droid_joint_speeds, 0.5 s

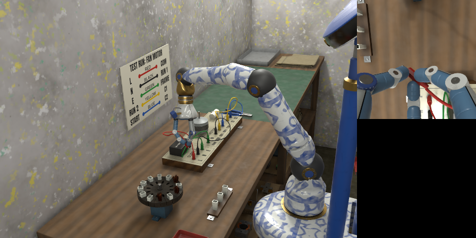R joints -18 24 -33 82 28 88 17, 513 21 171, -9 29 -95, 82 -53 -23, 11, tips 0 -21 147, 10 0 143, -10 1 143. Torso joints 404. Base. Camera -85 1209 866, 42 -81 -41, -90 -44 -6

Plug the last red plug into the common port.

[0.17, -0.59, -0.14, 0.65, -0.30, -0.88, -0.92, 0.95, 0.000, 0.000, 0.000, 0.000, 0.000, 0.000, 0.000, 0.000, 0.000, 0.000, 0.000, 0.000, 0.000]
